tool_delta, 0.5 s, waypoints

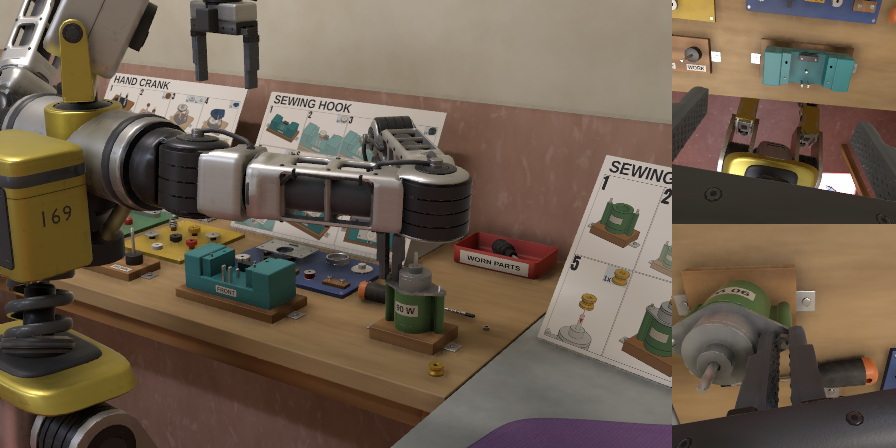R 82 507 1331, 0 100 0, -92 0 39, 10. L -181 241 1524, 0 100 0, 75 0 -67, 110. Base. Camera 608, 0 31 95, 100 0 0

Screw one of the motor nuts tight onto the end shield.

R500500499500501610491 L500500500 B500500500
